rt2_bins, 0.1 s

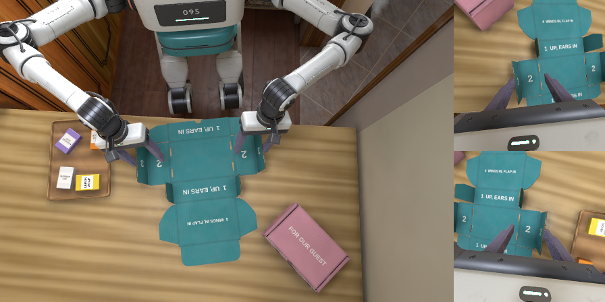R 541 -177 88, 25 20 -95, 2 -98 -21, 83. L 535 146 88, 26 -20 -94, 2 -98 21, 82. Base. Camera 736 45 983, -22 3 -98, 9 100 1

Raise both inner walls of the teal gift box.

0 128 128 128 128 128 128 91 128 128 128 128 128 128 71 128 128 128
